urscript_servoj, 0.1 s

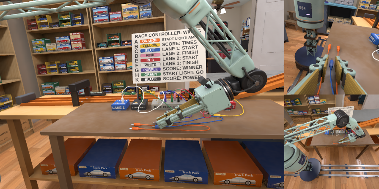R joints -19 78 59 15 104 11, 676 309 31, -88 -4 -46, -5 100 0, 20. Torso joints 200. Base. Camera 708 -307 303, -17 95 -25, 99 16 -7
servoj([-0.3299, 1.3588, 1.0302, 0.2547, 1.8165, 0.1969])
rq_move(225)
set_torso([0.200])
set_base([0.000, 0.000, 0.0000])

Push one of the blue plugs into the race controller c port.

servoj([-0.3303, 1.3618, 1.0310, 0.2542, 1.8089, 0.1959])
set_base([0.000, 0.000, 0.0001])
